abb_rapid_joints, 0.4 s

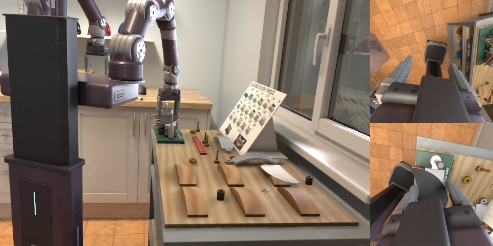R joints 6 33 34 93 20 15 -70, 453 -210 111, 10 8 -99, 70 -72 1, 78. L joints -10 10 18 111 0 41 10, 393 131 289, 0 0 -100, 0 -100 0, 94. Torso joints 849. Base. Camera -1035 -738 455, 93 27 -24, 30 -95 6
T_ROB_R: MoveAbsJ [6.1,33.1,33.8,93.2,20.2,15.5,-69.7], vmax, fine, tool0;
T_ROB_R: g_MoveTo 77.7;
T_ROB_L: MoveAbsJ [-9.9,9.8,17.9,110.9,-0.1,41.5,10.0], vmax, fine, tool0;
T_ROB_L: g_MoveTo 94.0;
Set_torso [849.3];
Set_base [0.0,0.0,0.0];

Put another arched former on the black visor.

T_ROB_R: MoveAbsJ [6.3,32.0,33.1,94.1,19.3,16.4,-68.8], vmax, fine, tool0;
T_ROB_L: MoveAbsJ [-9.9,9.7,17.9,111.0,-0.1,41.4,10.0], vmax, fine, tool0;
